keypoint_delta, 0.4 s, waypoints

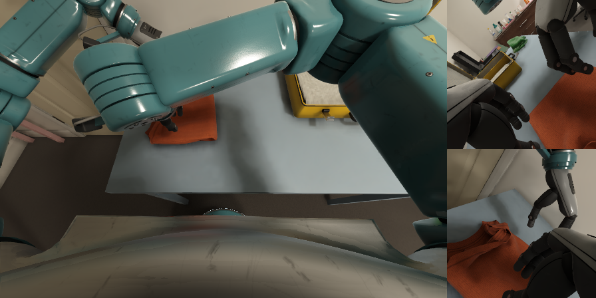R -124 315 223, -1 100 0, -7 0 100, 30, tips 15 24 124, 21 69 125, 4 69 125. L -133 315 368, 15 99 -1, -98 15 10, 30, tips 15 -24 125, 21 -69 125, 4 -69 125. Base. Head 1 66. Camera 410, 0 91 41, 100 0 0

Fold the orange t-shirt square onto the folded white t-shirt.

R543501503481500509523500493t500499500i500500500m500500500 L559499503461495509470510496t500500499i500500500m500500500 B500500500
